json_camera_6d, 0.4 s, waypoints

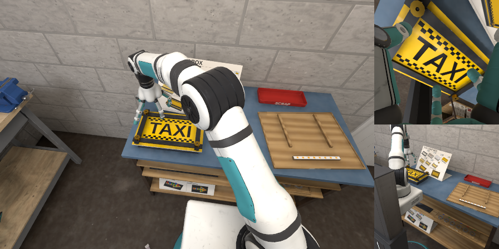R -150 -78 855, 7 57 82, 93 25 -25, 115, tips 0 -67 147, 113 -37 129, 38 52 147, -38 52 147, -113 -37 129. Base. Head 8 53. Camera 796, 0 -60 -80
{"arm": {"position": [-0.150, -0.078, 0.855], "rotation": [0.350, -0.780, 0.518, 0.934, 0.252, -0.252], "gripper": 0.115, "thumb": [0.000, -0.067, 0.147], "index": [0.113, -0.037, 0.129], "middle": [0.038, 0.052, 0.147], "ring": [-0.038, 0.052, 0.147], "little": [-0.113, -0.037, 0.129]}, "base": [0.000, 0.000, 0.000], "head": [0.140, 0.926]}

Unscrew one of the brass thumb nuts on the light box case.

{"arm": {"position": [-0.210, -0.111, 0.885], "rotation": [0.692, -0.577, 0.433, 0.722, 0.552, -0.419], "gripper": 0.115, "thumb": [0.000, -0.066, 0.147], "index": [0.112, -0.037, 0.129], "middle": [0.038, 0.053, 0.147], "ring": [-0.038, 0.053, 0.147], "little": [-0.112, -0.037, 0.129]}, "base": [0.000, 0.000, 0.000], "head": [0.138, 0.926]}
